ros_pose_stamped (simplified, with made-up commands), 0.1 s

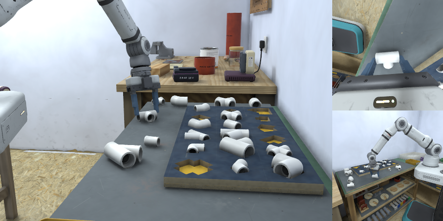R 532 337 47, 8 -25 -97, 95 32 0, 65. Base. Camera 404 -880 349, 16 96 -24, 99 -16 -1
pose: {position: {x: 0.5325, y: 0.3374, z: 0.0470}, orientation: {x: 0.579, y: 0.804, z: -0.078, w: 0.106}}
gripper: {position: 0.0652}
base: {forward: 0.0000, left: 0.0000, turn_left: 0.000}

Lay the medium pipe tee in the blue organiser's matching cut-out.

pose: {position: {x: 0.5316, y: 0.3372, z: 0.0482}, orientation: {x: 0.580, y: 0.804, z: -0.077, w: 0.106}}
gripper: {position: 0.0557}
